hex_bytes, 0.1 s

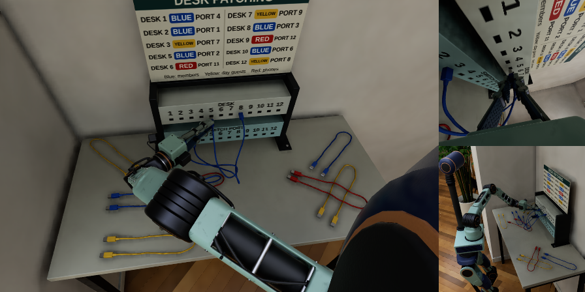R -30 622 605, 65 0 76, 0 -100 0, 11. Base. Camera 820, 1 77 64, 100 -2 0

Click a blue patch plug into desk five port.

812804813800800800FFF800800800
